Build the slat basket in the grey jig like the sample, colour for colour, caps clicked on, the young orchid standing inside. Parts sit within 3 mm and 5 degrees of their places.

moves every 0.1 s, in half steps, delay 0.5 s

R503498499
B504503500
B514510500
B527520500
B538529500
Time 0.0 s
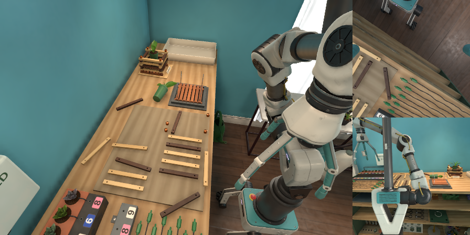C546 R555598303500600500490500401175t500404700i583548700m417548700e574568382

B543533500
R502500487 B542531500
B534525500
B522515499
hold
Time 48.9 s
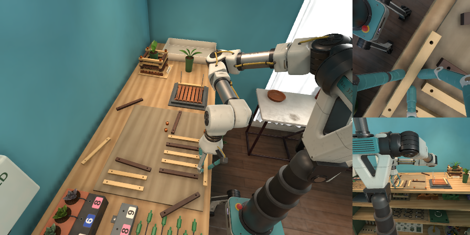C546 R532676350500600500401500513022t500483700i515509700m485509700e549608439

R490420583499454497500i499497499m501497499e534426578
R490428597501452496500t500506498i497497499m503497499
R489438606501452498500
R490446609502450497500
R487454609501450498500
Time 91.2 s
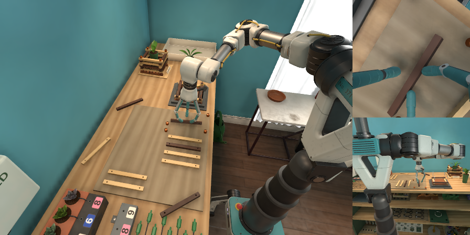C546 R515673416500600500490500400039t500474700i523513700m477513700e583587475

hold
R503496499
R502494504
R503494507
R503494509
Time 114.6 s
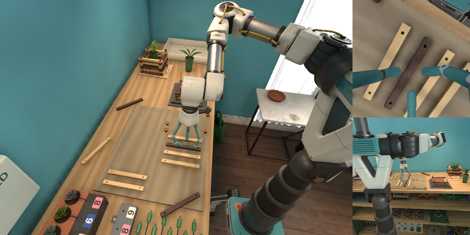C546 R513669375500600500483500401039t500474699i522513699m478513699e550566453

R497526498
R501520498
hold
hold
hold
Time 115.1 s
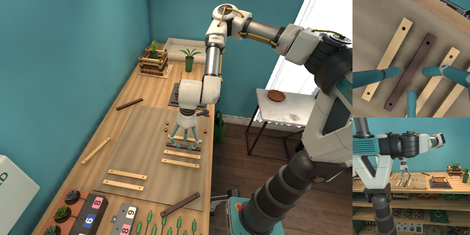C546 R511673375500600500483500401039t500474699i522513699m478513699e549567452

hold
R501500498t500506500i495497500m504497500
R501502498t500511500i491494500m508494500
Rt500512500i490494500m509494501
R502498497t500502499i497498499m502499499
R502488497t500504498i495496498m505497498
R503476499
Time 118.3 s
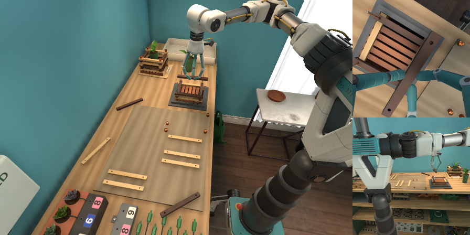C546 R523638460501600503483503402017t500483699i511508698m488508698e610565484

R503514517
R502508504
hold
hold
hold
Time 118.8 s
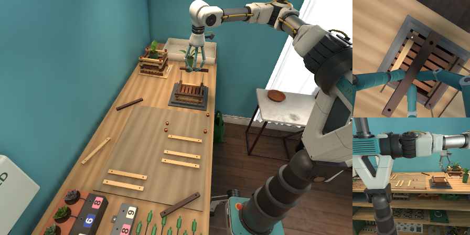C546 R526640480501600505483505402017t500483699i511508698m488508698e617568485

R498506511501500503500
R493516524499500504500
R493520524499500504500
R497520512
R499514502
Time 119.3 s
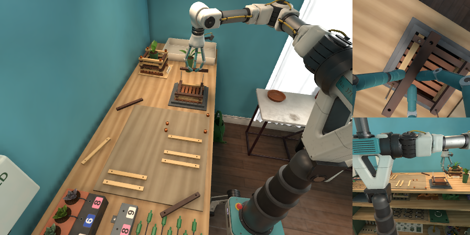C546 R526642483501600506483506402017t500483699i511508698m488508698e617569485

R502510497
R502508497
R502508497
R502508497
R502506497
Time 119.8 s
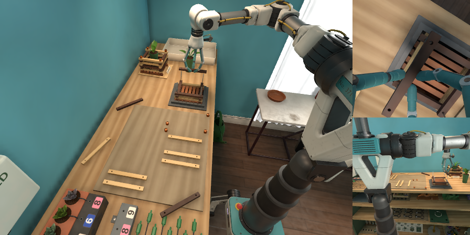C546 R525646487499600505483505402017t500483699i511508698m488508698e618569485

hold
R502500497
hold
Rm503497498
hold
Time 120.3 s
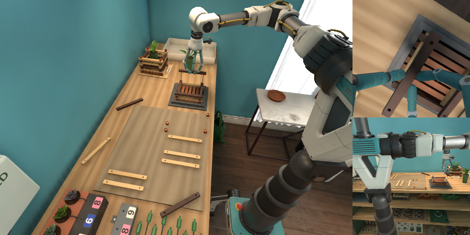C546 R525648486499600505483505402017t500483699i511508698m488508698e618570485

hold
R501504498
R501514498
R502528497
R502538497
R502548497
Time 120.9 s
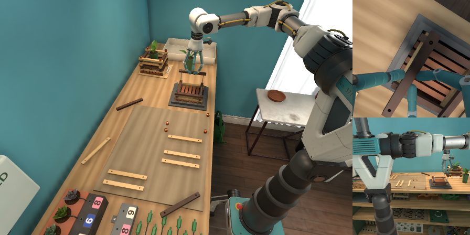C546 R525649486499600505483505402017t500483699i511508698m489508698e618570485

R501552498
R502550497
R504542498
R504530498e497498501
R501520498e494498501
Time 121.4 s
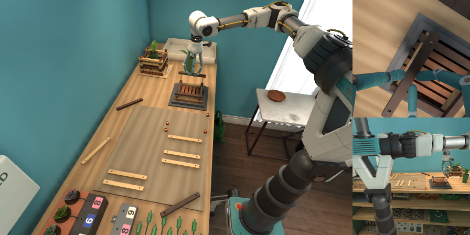C546 R525652486499600505483505402017t500483699i511508698m489508698e617570485

Re496498502
hold
hold
hold
hold
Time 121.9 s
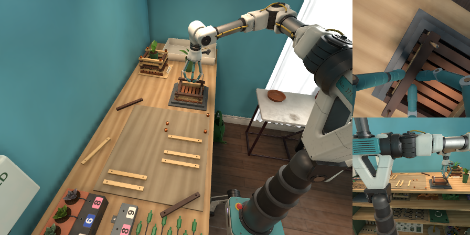C546 R525663486499600505483505402017t500483699i511508698m489508698e616571485

R502498497t500503500i499498500m501498500
R502500497t500501500i500500501m501500500
Rt500499500i501500500m499501500
R502496497t500498500i502501500m498501500
R502484497t500498500m497501500
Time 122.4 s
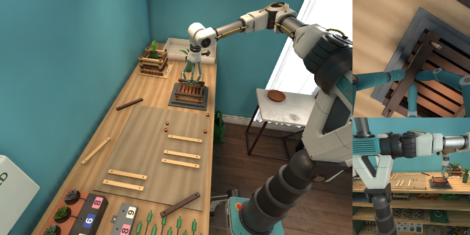C546 R525665486499600505483505402017t500483699i511508698m489508698e616571484

R502470494t500497500i503501500m497501500
R500454478t500494500i507503501m493503501
R497444457i508503501m493503501
R495442425m493502501
R491444398t500499500i504501500
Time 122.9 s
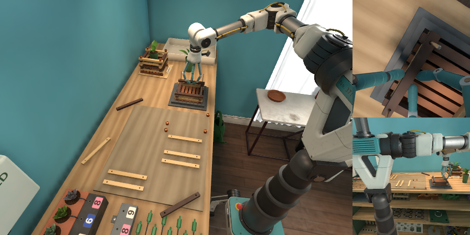C546 R525665486499600505483505402020t500481699i512509698m489510698e616571484

R489452377498500499500
R487460368
R487470366
R487476366497500501500
R488482364e438466485
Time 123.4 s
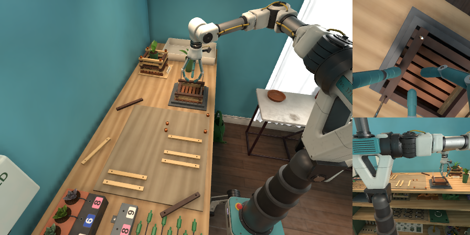C546 R524657481499600505483505402036t500475700i520512699m480513699e616570485

R488486364e432460483
R488488364498500499500e427458480
R488490364497500498500
R488494364
R488496364
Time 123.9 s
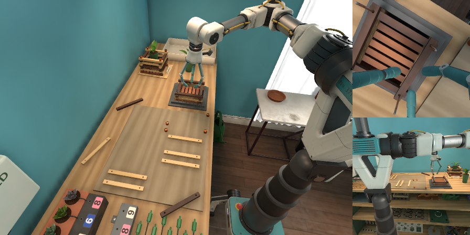C546 R521649454499600505483505402038t500475700i522513699m478513699e607568483

R488500364497500501500e409478456
R488502364e408480450
R488506364497500501500e409480446
R488510364
R488514364497500501500
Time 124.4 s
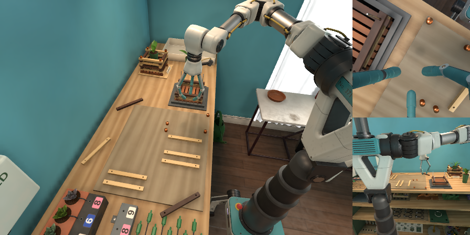C546 R517647426500600504483504402038t500475700i522513699m478513699e589560478

R487518366497500501500
R488522367e412504419
R487528368497500501500e415508414
R489536370497500501500e421516413
R489546377e429528416
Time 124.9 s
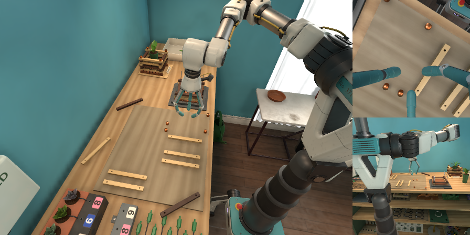C546 R514648398500600503483503402038t500475700i522513699m478513699e568555467

R492552393497500501500e440536424
R494556416e455538438
R496554442497500501500e470536458
R497550464
R501538481
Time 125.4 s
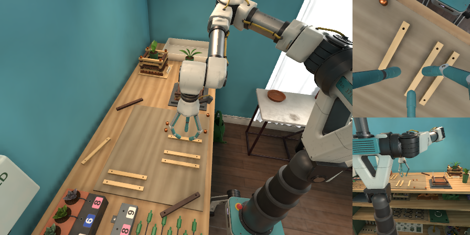C546 R511654370500600502483502402038t500475700i522513699m478513699e548556448

R501526491
hold
hold
hold
hold
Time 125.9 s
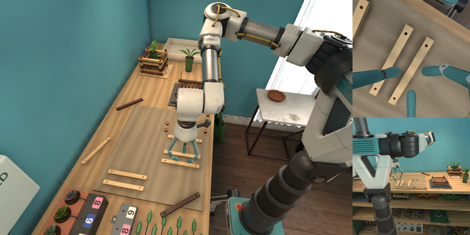C546 R509665353500600501483501402038t500475700i522513699m478513699e537563434

R496510499
R488522499
R487532501
R490534501
R497528501
R501518498
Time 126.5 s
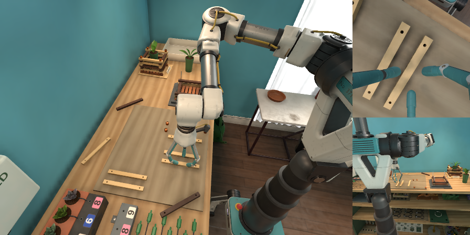C546 R509669352500600500483500402038t500475700i522513699m478513699e537565434

R501510498
hold
hold
hold
R502500497t500503500i498499500m501499501
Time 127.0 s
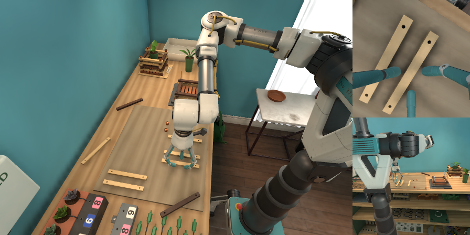C546 R507674353500600500483500402038t500475700i522513699m478513699e536569433

Rt500509500i493496500m506496501
Rt500512500i490494500m510494500
Rt500501500i499499500m502499500
R501490498t500504498i495497498m506496498
R503478499t500506498i495496498
R501456506500504500500i493496498m507496497
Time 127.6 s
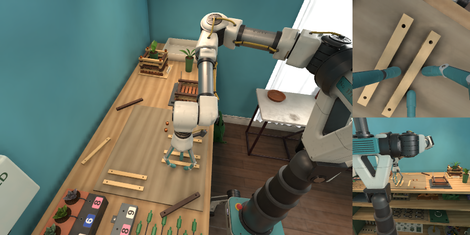C546 R506676353500600500483500402038t500475700i522513699m478513699e536570433

R501438517500510500500i496496499m505496498e513458523
R500422543500522500500
R498414568503534499500i497497499
R497418594503544499500t500506498
R497428609504546498500
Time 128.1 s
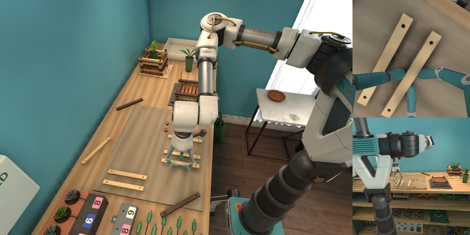C546 R506675352500600500483500402020t500483699i514509698m486509699e536570433

R497442616501548498500
R495450619501546498500e574476581
R495456622501548498500
R494460624504546498500
R496464625504548498500
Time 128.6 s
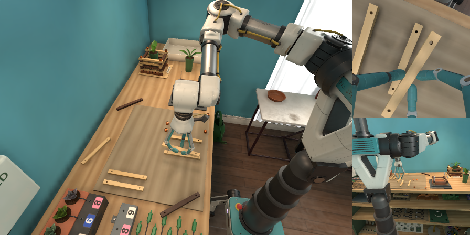C546 R506661363500600501466501406018t500483699i512509698m489508698e542560442

R496468625504546498500
R495470626501546498500e574498555
R495474626501546498500
R495476626503548499500
R495480626504548498500t500505499i498495499m503496499
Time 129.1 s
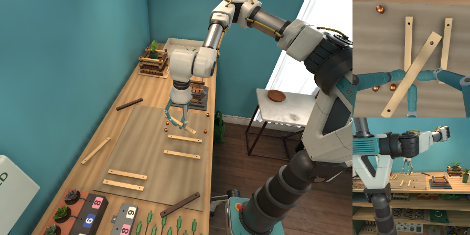C546 R505650389501600501436501423017t500484699i512509698m489509698e558555459

R494480628504546498500
R494482628501546498500e552508527
R495484629501546498500e553506526
R497486630501546498500e546506521
R495488629501546498500e535508516
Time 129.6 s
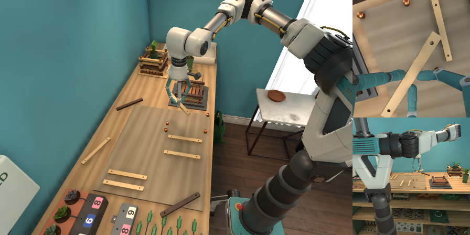C546 R504644416503600501414503449017t500484699i512509698m489509698e573555470

R495490626501546498500
R495494615501542498500
R498498600503536499500
R498500578503530499500
R499502559503522499500
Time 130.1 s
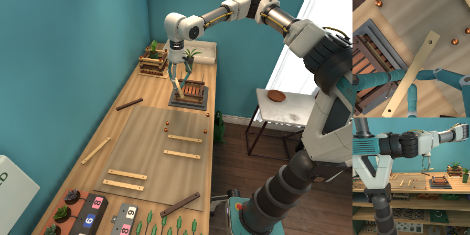C546 R503641443505600500402505481017t500483700i512508698m489508698e585557476

R500502539501514498500
R502504523503508499500
hold
R502500501
hold
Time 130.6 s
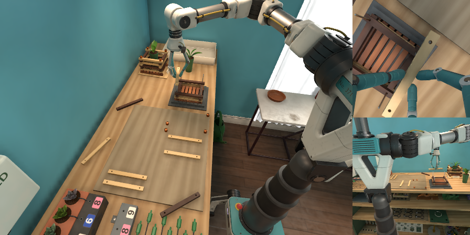C546 R502641467506600498401506510017t500483700i512508698m489508698e589559478

hold
R514506504498502499500i497497499m502496499
R525514510
R525520510498504499500
R517518504
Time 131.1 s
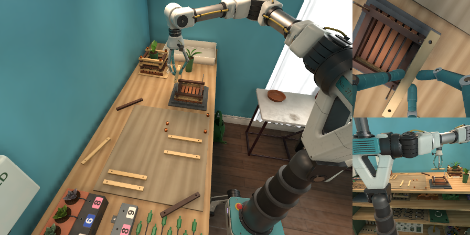C546 R502642473506600499402506517017t500483700i512508698m489508698e589560478

R507514497
R502510497
R502508497
R502508497
R502508497
R502506497
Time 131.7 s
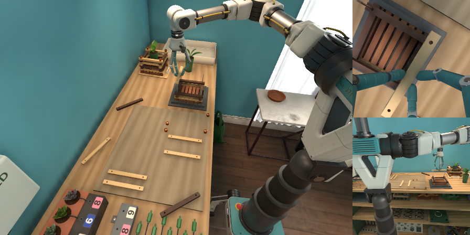C546 R505645475507600498402507519017t500483700i511508698m489508698e592561479

R502504497
hold
hold
hold
hold
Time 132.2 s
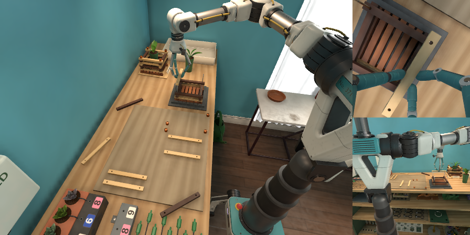C546 R505648475507600498402507519017t500483700i511508698m489508698e592562479

R502492497506498499500e491490496
R501488496508498498500e491492496
R500486493513498499500e489488495
R502484494513498499500e491492496
R503482495511498498500e491494496
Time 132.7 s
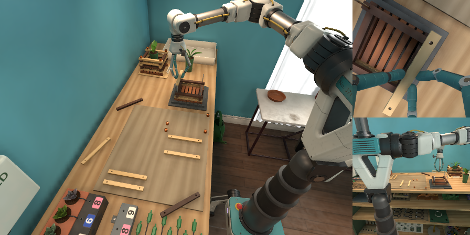C546 R505649475507600498402507519017t500483700i511508698m489508698e591562479

R501476496
R488472489
R477472484500500500500
R477478484
hold
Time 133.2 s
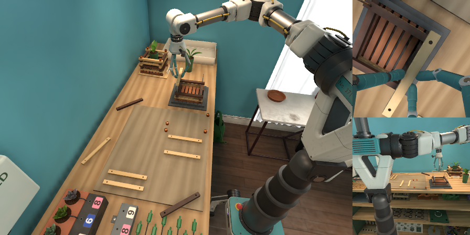C546 R505647475508600505402507518017t500483700i511508698m489508698e590560479

hold
hold
R517504507494500501500
R528512512492500502500
R530518513
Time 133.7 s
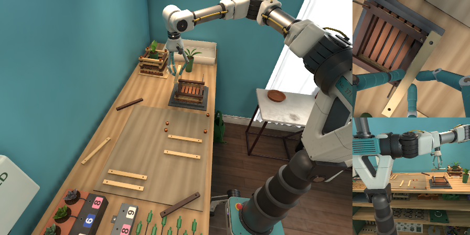C546 R501642473509599506402508518017t500483700i511508698m489508698e587559477

R519516508
R507514500
R501512496500498500500
R502510497
R502508497
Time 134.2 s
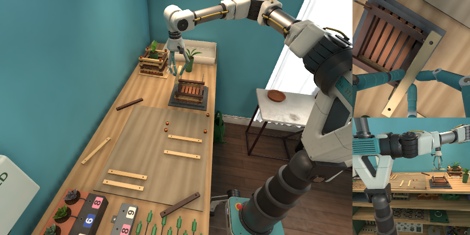C546 R504644474508600503402508518017t500483700i511508698m489508698e588559478

R504506498
R502506497
hold
hold
hold
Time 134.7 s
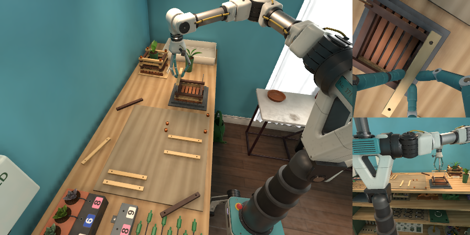C546 R505647475508600502402508517017t500483700i511508698m489508698e590561479

hold
R502506497
R502518497
R501536498
R501546498
R501550498
R502544497e488508497
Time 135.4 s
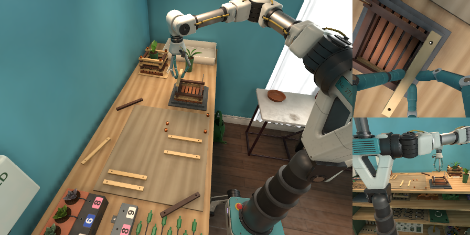C546 R505649475508600502402508517017t500483700i511508698m489508698e590561479

R502534497
R502524497
hold
hold
hold
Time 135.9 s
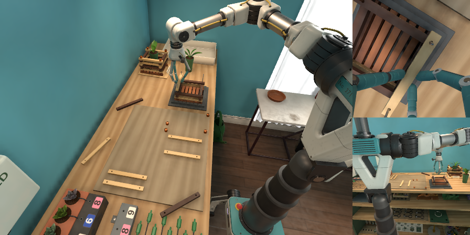C546 R505657475508600502402508517017t500483700i511508698m489508698e589564479

hold
R501498498t500503499i499498499m501498499
R501500498t500499500i499500500m500499500
Ri501500500m499500500
R502496497t500499500i502501500m498501500
R502484497t500498500i503501500m497501500
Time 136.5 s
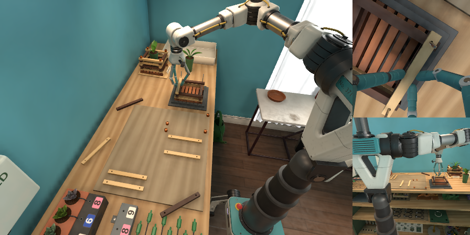C546 R505662474508600502402508517017t500483700i511508698m489508698e588564478

R502468497500502500500t500497500i503502500m497502500
R499446490500506500500t500493500i508504501m492504501
R496428478500512500500i508503501
R485416454499522502500m494502501
R474414427499530502500i503501501
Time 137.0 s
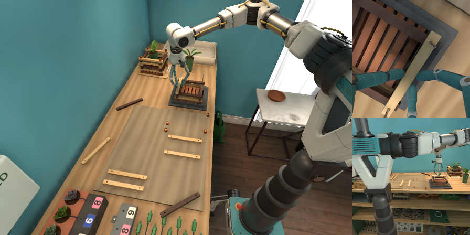C546 R505662475508600502402508517020t500481700i512509698m488509698e588564478

R465424402499536502500m498500500e458468479
R459438388502538501500i501500500e448466473
R456456379502540501500e440468467
R454470375501540503500e434476463
R453480372499540502500e431480459
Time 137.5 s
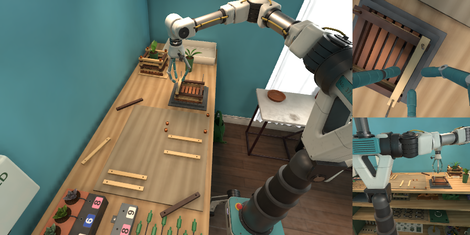C546 R503650470507600501403507525037t500474700i521513699m479513699e589562478

R453488372499540502500e429484455
R454496371499540502500e430484450
R453502372499540504500e429490448
R454506371501540503500e426492441
R453508372501540503500e429494438
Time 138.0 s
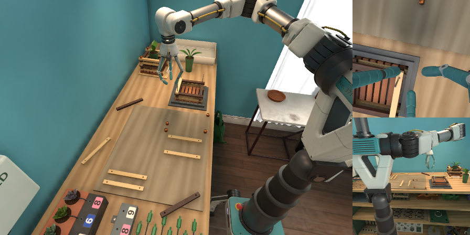C546 R493639447506600500414506551039t500474700i522513699m478513699e578555473

R453512372501540503500e429498433
R453516372501540503500e431498427
R455520373501540503500
R455522373501538503500
R455526373501538503500
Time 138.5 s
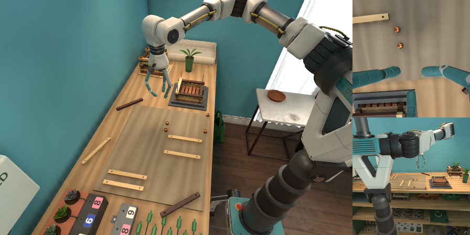C546 R483639420505600499432505574039t500474700i522513699m478513699e563551462

R454526375501540503500e437514407
R455532376501540503500e440516402
R455534376502540504500
R455538376502538504500
R456542379502540504500
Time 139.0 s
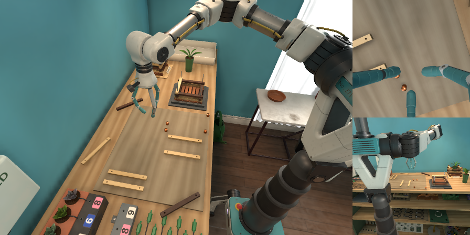C546 R472644394503600498456503590039t500474700i522513699m478513699e547551446

R456546379501540503500
R458552383501540503500e464546377
R464554396501534503500
R470554415502530504500
R480548441503524502500
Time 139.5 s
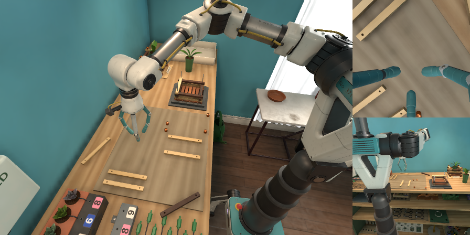C546 R462651368502600499484501599039t500474700i522513699m478513699e533554424

R486542459502518501500
R494532477499512502500
R498524489499508502500
R501512496
hold
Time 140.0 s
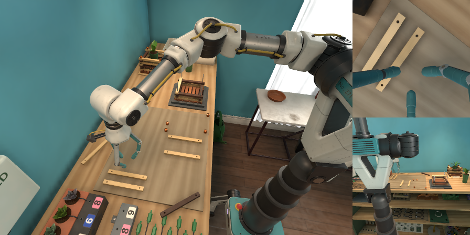C546 R453663346501600500510500600039t500474700i522513699m478513699e526564400

hold
hold
R511510495
R517522492
R518532491
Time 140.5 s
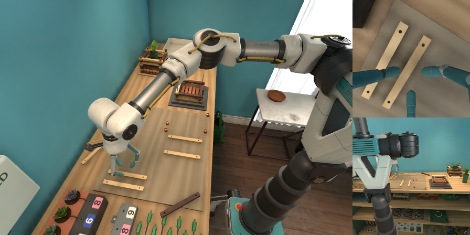C546 R451669343500600500517500598039t500474700i522513699m478513699e525570392

R513532492
R508526496
R505518496
R503510499
hold
hold
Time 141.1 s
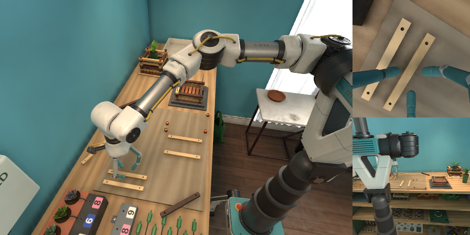C546 R453672342500600500518500598039t500474700i522513699m478513699e525571393

hold
R504498498t500504500i498499500m502499500
R504500498t500509500i493496500m507496500
Rt500513500i490494500m510494500e500500493
R501498498t500506500i491495500m509495500
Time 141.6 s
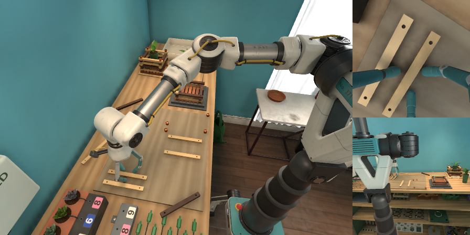C546 R453676341500600500518500598039t500474700i522513699m478513699e525574392

R501488498t500501499i500499500m504498500
R503476499t500506497i497497498m502497498
R508456506500496500500t500509497i496496497m503496498
R515438517500490500500i495495498
R530424542500480500500t500506499i497495499
R544418568500470500500e516434598
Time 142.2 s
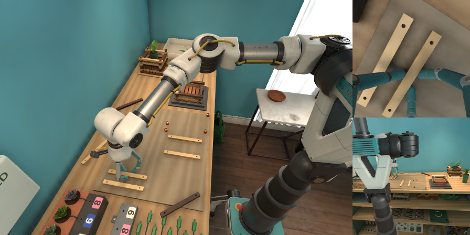C546 R454676342500600500517500598021t500483700i514509700m486509700e525573392

R556424588500464500500m503495499e528434620
R566434599498462499500e536438623
R570446604498460499500
R570454607498460499500
R572458608498460499500t500507498i498495499m502495499
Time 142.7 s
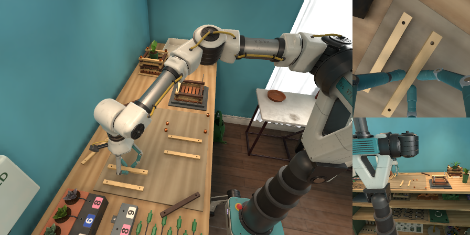C546 R455668344500600500513500599019t500484699i512509699m487509699e526567398

R572462608498460499500e565476616
R571466610499460497500e571480610
R571470610499460497500e575482603
R572474611499460497500
R572474611499460497500
